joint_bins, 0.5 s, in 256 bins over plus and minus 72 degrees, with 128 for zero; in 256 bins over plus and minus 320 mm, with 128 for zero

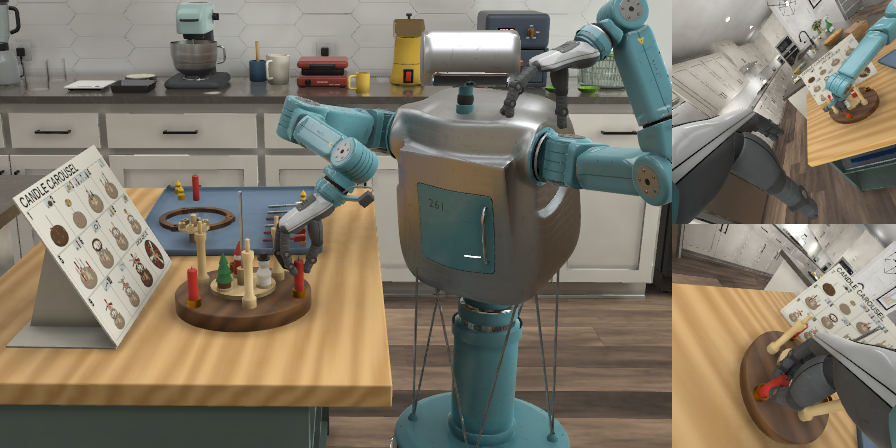R joints 121 3 -102 75 69 -93 106, 641 -29 88, 3 -2 -100, 82 -57 3, 10, tips 15 33 124, 24 58 125, 6 58 125. L joints 112 60 -18 111 98 -114 27, 420 316 381, 23 -11 -97, -87 42 -26, 96, tips 15 12 123, 21 -106 124, 4 -106 125. Torso joints 145. Base. Camera 1701 994 626, -72 -63 -30, -66 75 0

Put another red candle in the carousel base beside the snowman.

128 128 128 128 128 128 128 33 128 123 129 129 131 129 128 131 129 128 128 128 128 128 128 128 255 128 128 128 128 128 128 128 128 128 128 128 128 128
